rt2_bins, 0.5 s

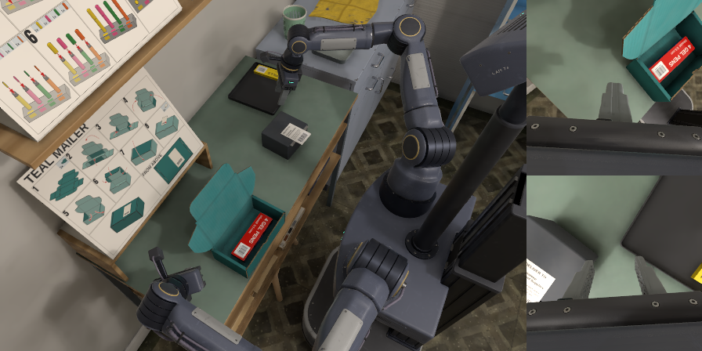R 564 -268 962, 20 16 -97, 60 -80 -1, 54. L 464 405 990, 26 -53 -81, -74 -65 19, 0. Base. Camera 100 599 1928, 30 -47 -83, -87 -49 -4

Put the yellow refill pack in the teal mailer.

0 180 52 127 127 128 62 130 128 128 128 128 128 128 254 128 128 128
